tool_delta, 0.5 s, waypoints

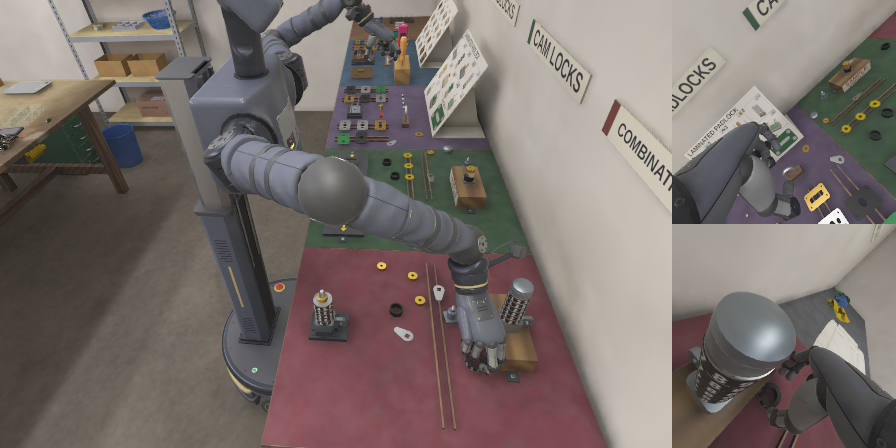R 247 708 415, -1 100 0, 22 0 -98, 49, tips 15 15 124, 24 79 126, 6 79 125, -10 40 66, -22 39 60. L 132 480 1364, 0 100 0, -97 0 23, 29, tips 16 -16 107, 16 -78 108, 6 -43 74, -10 -41 66, -21 -39 60. Camera 753, -3 66 75, 100 5 0

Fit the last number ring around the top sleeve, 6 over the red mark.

R500501531500501500501t500500500i500500499m500500500r500500500l500500500 L500500500500500500499t500500500i500500500m500500500l500500500
